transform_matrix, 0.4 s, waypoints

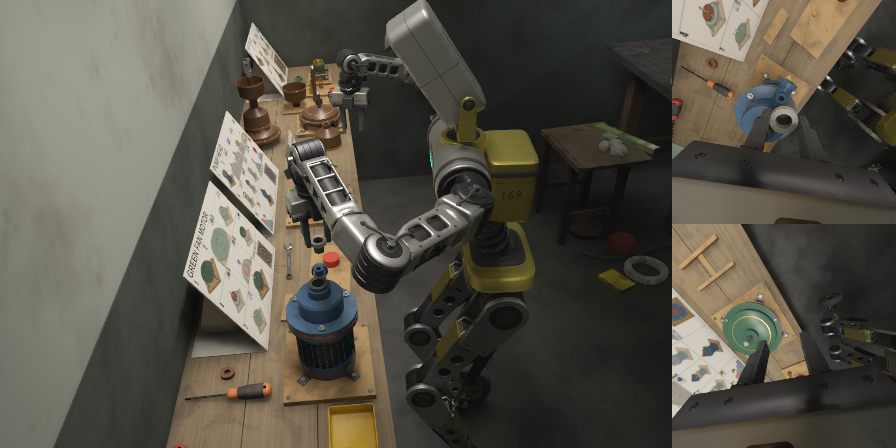R 329 -419 282, 0 0 -100, -98 19 0, 44. L 372 222 319, 1 0 -100, -91 -42 0, 36. Base. Camera 195 1229 1064, 11 -81 -57, -99 -8 -8
right matrix: -0.190 -0.982 -0.002 0.329 -0.982 0.190 0.002 -0.419 -0.002 0.002 -1.000 0.282; gripper: 0.044
left matrix: 0.422 -0.907 0.006 0.372 -0.907 -0.422 -0.004 0.222 0.006 -0.004 -1.000 0.319; gripper: 0.036
base: 0.000 0.000 0.000

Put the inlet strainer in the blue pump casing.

right matrix: -0.190 -0.982 -0.002 0.329 -0.982 0.190 0.001 -0.419 -0.001 0.002 -1.000 0.282
left matrix: 0.424 -0.906 0.004 0.370 -0.906 -0.424 0.002 0.295 0.000 -0.004 -1.000 0.316; gripper: 0.026
